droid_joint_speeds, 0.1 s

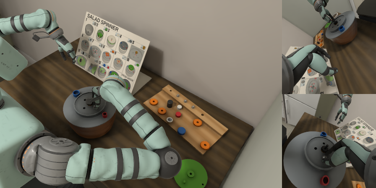R joints 63 61 -40 135 107 -80 51, 364 -67 151, -22 13 -97, 51 86 0, 5, tips 13 26 104, 14 50 105, 5 37 53. L joints 64 77 -38 111 135 -82 -10, 465 206 172, 0 0 -100, -17 99 0, 24, tips 13 -14 104, 13 -64 105, 6 -36 62. Torso joints 188. Base. Camera -8 -572 878, 54 40 -74, 62 -78 3

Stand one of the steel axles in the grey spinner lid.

[0.12, 0.19, 0.06, -0.13, -0.02, -0.03, 0.21, 0.88, 0.000, 0.000, 0.000, -0.005, 0.019, 0.000, 0.000, 0.001, 0.015, 0.01, -0.01, 0.00, 0.00, 0.00, 0.00, 0.01, 0.70, 0.000, 0.000, 0.000, 0.000, 0.000, 0.000, 0.000, 0.000, 0.000, 0.000, 0.000, 0.000, 0.00]
